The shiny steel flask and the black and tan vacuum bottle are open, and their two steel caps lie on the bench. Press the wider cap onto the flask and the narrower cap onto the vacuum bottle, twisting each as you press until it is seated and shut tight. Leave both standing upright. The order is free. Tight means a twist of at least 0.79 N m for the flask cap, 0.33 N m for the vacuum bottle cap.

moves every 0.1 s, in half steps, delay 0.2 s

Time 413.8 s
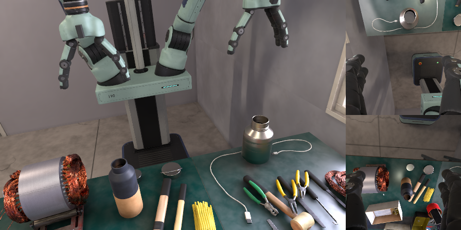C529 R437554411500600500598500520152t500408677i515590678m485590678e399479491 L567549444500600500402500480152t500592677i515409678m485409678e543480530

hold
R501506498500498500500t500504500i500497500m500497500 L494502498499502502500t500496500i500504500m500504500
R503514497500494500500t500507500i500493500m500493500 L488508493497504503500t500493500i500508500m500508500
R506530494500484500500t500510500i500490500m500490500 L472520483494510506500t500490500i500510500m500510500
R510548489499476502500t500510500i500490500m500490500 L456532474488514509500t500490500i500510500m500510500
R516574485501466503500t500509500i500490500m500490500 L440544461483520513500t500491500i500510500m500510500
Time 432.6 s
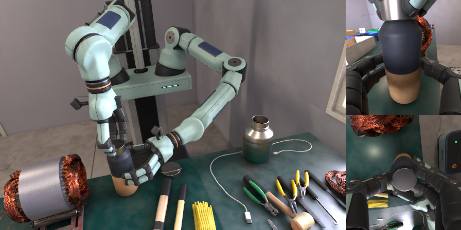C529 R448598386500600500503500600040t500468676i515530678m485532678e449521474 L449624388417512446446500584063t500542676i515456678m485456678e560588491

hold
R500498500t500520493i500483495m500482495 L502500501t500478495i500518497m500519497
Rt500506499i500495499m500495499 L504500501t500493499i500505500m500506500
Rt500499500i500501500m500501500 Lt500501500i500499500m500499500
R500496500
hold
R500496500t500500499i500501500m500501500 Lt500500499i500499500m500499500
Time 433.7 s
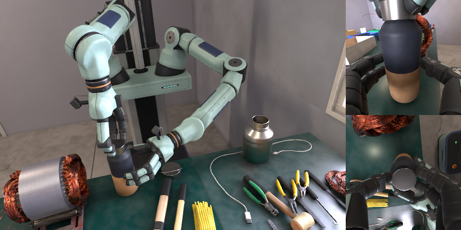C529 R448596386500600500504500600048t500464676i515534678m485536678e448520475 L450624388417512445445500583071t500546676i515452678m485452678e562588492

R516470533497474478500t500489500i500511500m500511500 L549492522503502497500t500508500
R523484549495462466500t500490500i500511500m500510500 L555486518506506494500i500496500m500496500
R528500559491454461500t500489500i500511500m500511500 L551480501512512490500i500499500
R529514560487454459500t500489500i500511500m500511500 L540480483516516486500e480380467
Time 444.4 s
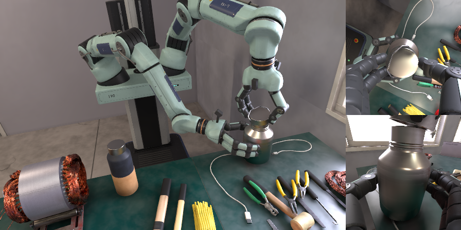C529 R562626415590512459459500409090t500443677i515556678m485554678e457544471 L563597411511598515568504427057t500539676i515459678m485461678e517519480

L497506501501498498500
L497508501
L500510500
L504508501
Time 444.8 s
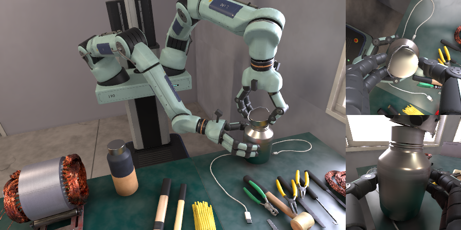C529 R562626415590512459459500409090t500443677i515556678m485554678e457544471 L562598411512598516568504427057t500539676i515459678m485461678e517520480

L505504504
L506500506
L507498509496500505500
L509498510492500510500
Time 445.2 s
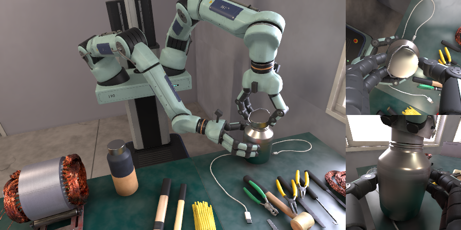C529 R562626415590512459459500409090t500443677i515556678m485554678e457544471 L563599412512598516568504427057t500539676i515459678m485461678e517519480

L509500510486500514500
L506502506483500517500
L502504505487500512500
L500508500494500506500
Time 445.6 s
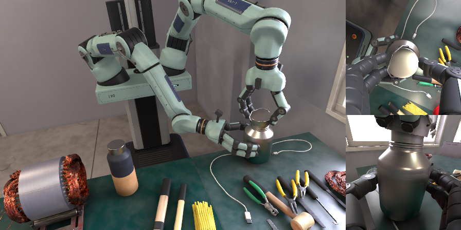C529 R562626415590512459459500409090t500443677i515555678m485554678e457544471 L564600413504600509568504427057t500539676i515460678m485461678e519515483

L497510497497500503500
L496512499
L500510500
L500514500
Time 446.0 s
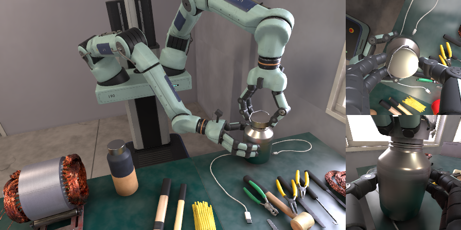C529 R562626415590512459459500409090t500443677i515555678m485554678e457544471 L564601413499600504568504427057t500540676i515460678m485461678e522512485

R500500500 L500500500
hold
hold
hold
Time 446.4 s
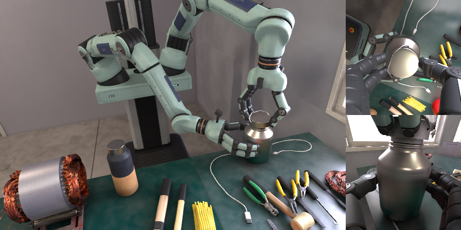C529 R562626415590512459459500409090t500443677i515555678m485554678e457545471 L564601412499600504568504427057t500540676i515460678m485461678e522512485

hold
hold
L500502500500516500500
L498504499500534500500
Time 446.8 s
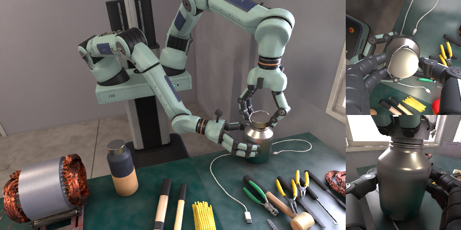C529 R562626415590512459459500409090t500443677i515555678m485554678e457545471 L564601413499600504568504427057t500540676i515460678m485461678e522512485

L497504501500562500500
L497504501499586502500
L499504502499596504500
L499504502499596504500
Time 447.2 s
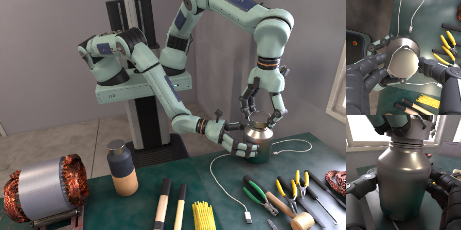C529 R562626415590512459458500409090t500443677i515555678m485554678e457544471 L564601413500600504541504409057t500540676i515460678m485461678e523511486

L499504504499596504500
L499506504499596504500
L499506502499596504500
L499506502501596504500
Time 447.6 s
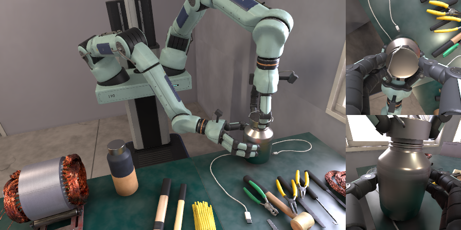C529 R562626415590512459458500409090t500443677i515555678m485554678e457544471 L563601413500600504464504407057t500540676i515460678m485461678e529509488

L499504502501596504500
L501504503498596506500
L501504504498596506500
L501504504501594504500
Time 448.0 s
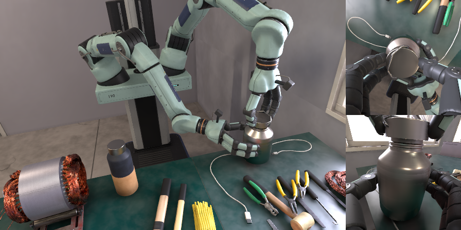C529 R562626415590512459458500409090t500443677i515555678m485554678e457545471 L563602413500600505417503444057t500540676i515460678m485461678e532509490

L499504502501592504500
L501504503500592506500
L501504503500592506500
L502504501501592504500
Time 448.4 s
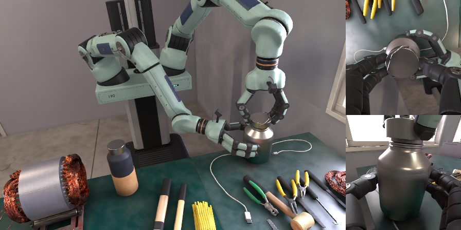C529 R562626415590512459458500409090t500443677i515555678m485554678e457544471 L564602414500600504401500517057t500540676i515460678m485461678e537509492

L502504501501592504500
L502504501500592506500
L502504501500592506500
L502504501501592504500
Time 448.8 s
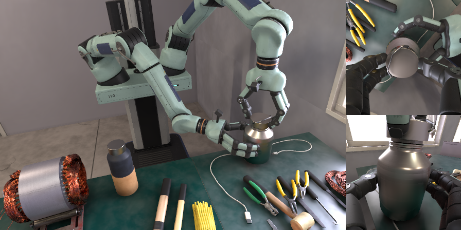C529 R562626415590512459458500409090t500443677i515555678m485554678e457544471 L564602414500600504433498574057t500540676i515460678m485461678e541509494

L502504501502592505500
L502504501502592505500
L502504501501590504500
L500504500501590503500
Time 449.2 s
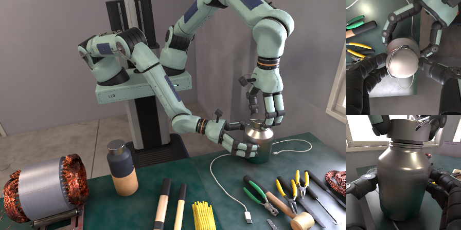C529 R562626415590512459458501409090t500443677i515555678m485554678e457544471 L565602413500600503494497600057t500540676i515460678m485461678e544510495

L501504498503588503500
L501504498503588503500
L501506498501588503500
L501504498501588503500
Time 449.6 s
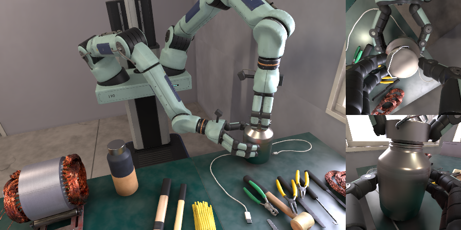C529 R562626415590512459458501409090t500443677i515555678m485554678e457544471 L565602413499600503555498584057t500540676i515460678m485461678e547511495

L501504498501588503500
L501504498501588503500
L499504497501588503500
L499504497502582501500
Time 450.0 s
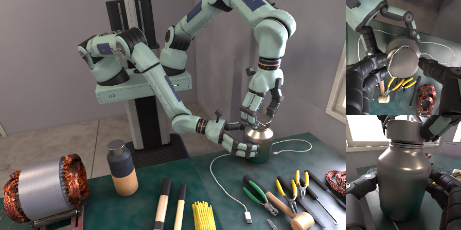C529 R562626415590512459458501409090t500443677i515555678m485554678e457544471 L565602413499600503594500534057t500540676i515460678m485461678e549513496

L500504500500552500500
L500504500500522500500
hold
hold
